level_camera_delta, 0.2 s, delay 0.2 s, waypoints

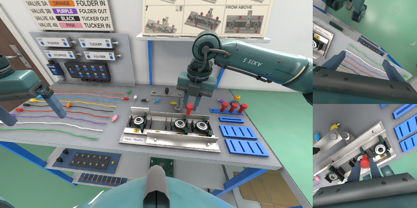R 127 281 310, 1 100 0, 90 -1 -43, 26. L -325 224 202, 0 100 0, -97 0 -23, 110. Base. Head 0 41. Camera 411, 0 66 75, 100 0 0

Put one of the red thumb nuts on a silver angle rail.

R400509439500448501474 L500500500500362500500 B500500500 E499500
